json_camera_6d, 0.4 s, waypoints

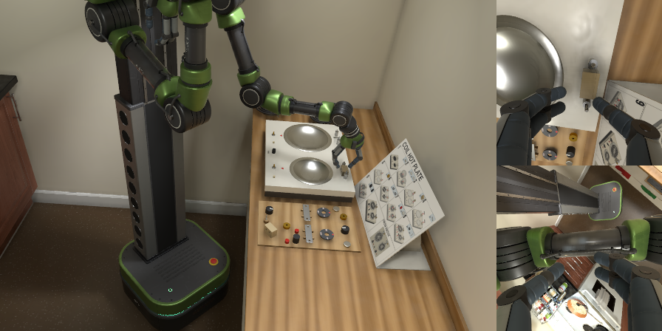R -242 -350 1153, -38 47 80, 57 80 -20, 40, tips 0 -29 145, 12 28 146, -12 28 146. L 386 -6 1771, -14 79 60, 99 12 7, 35, tips 0 27 145, 12 -26 146, -12 -26 146. Base. Camera 2049, 6 -78 -62
{"right": {"position": [-0.242, -0.350, 1.153], "rotation": [0.726, -0.378, 0.574, 0.570, 0.798, -0.196], "gripper": 0.040, "thumb": [0.000, -0.029, 0.145], "index": [0.012, 0.028, 0.146], "middle": [-0.012, 0.028, 0.146]}, "left": {"position": [0.386, -0.006, 1.771], "rotation": [0.022, -0.601, 0.799, 0.990, 0.124, 0.066], "gripper": 0.035, "thumb": [0.000, 0.027, 0.145], "index": [0.012, -0.026, 0.146], "middle": [-0.012, -0.026, 0.146]}, "base": [0.000, 0.000, 0.000]}

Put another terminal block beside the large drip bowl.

{"right": {"position": [-0.243, -0.350, 1.152], "rotation": [0.727, -0.379, 0.573, 0.571, 0.797, -0.196], "gripper": 0.040, "thumb": [0.000, -0.029, 0.145], "index": [0.012, 0.028, 0.146], "middle": [-0.012, 0.028, 0.146]}, "left": {"position": [0.262, 0.047, 1.664], "rotation": [-0.236, -0.604, 0.761, 0.965, -0.053, 0.257], "gripper": 0.035, "thumb": [0.000, 0.026, 0.145], "index": [0.012, -0.025, 0.146], "middle": [-0.012, -0.026, 0.146]}, "base": [0.000, 0.000, 0.000]}
